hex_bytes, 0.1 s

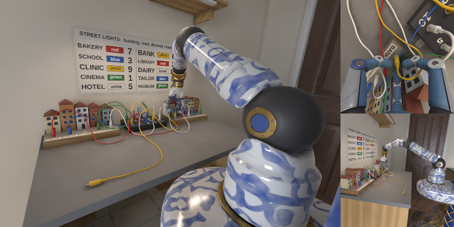R 40 213 875, -3 99 12, -71 -11 70, 25, tips 0 -20 132, 18 10 132, -18 10 132. Base. Camera 279, 1 25 97, 100 -4 0

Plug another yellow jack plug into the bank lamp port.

7FA804803800800800D4880080D8007F77F080280D7FA801800800800
